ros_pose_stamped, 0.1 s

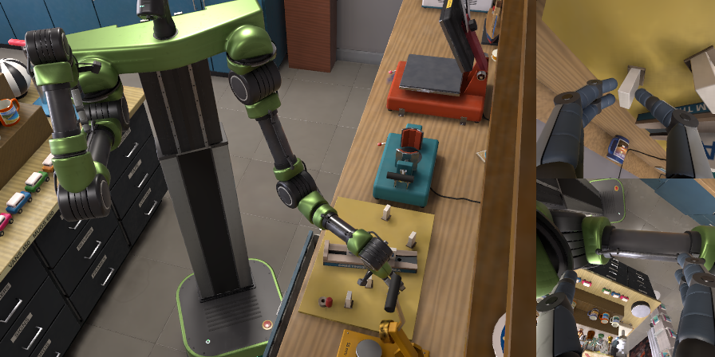R 231 -250 1618, 0 0 -100, 100 0 0, 126, tips 0 -75 146, 12 74 147, -12 74 147. L 531 506 920, 22 42 -88, -92 -21 -33, 24, tips 0 21 145, 12 -19 147, -12 -21 146. Base. Camera 1437 -14 2437, -70 12 -70, 26 96 -8
right_pose: {position: {x: 0.2305, y: -0.2502, z: 1.6175}, orientation: {x: -0.707, y: -0.707, z: 0.001, w: 0.001}}
right_gripper: {position: 0.1261}
right_thumb: {thumb_x: 0.0000, thumb_y: -0.0748, thumb_z: 0.1456}
right_index: {index_x: 0.0115, index_y: 0.0736, index_z: 0.1467}
right_middle: {middle_x: -0.0115, middle_y: 0.0736, middle_z: 0.1467}
left_pose: {position: {x: 0.5307, y: 0.5064, z: 0.9197}, orientation: {x: -0.776, y: 0.581, z: 0.039, w: 0.241}}
left_gripper: {position: 0.0237}
left_thumb: {thumb_x: 0.0000, thumb_y: 0.0210, thumb_z: 0.1454}
left_index: {index_x: 0.0115, index_y: -0.0190, index_z: 0.1469}
left_middle: {middle_x: -0.0115, middle_y: -0.0207, middle_z: 0.1465}
base: {forward: 0.0000, left: 0.0000, turn_left: 0.000}

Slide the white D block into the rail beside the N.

right_pose: {position: {x: 0.2296, y: -0.2505, z: 1.6176}, orientation: {x: -0.707, y: -0.707, z: 0.000, w: 0.001}}
left_pose: {position: {x: 0.5298, y: 0.5062, z: 0.9179}, orientation: {x: -0.777, y: 0.582, z: 0.038, w: 0.238}}
left_gripper: {position: 0.0143}
left_thumb: {thumb_x: 0.0000, thumb_y: 0.0160, thumb_z: 0.1454}
left_index: {index_x: 0.0115, index_y: -0.0130, index_z: 0.1469}
left_middle: {middle_x: -0.0115, middle_y: -0.0157, middle_z: 0.1465}
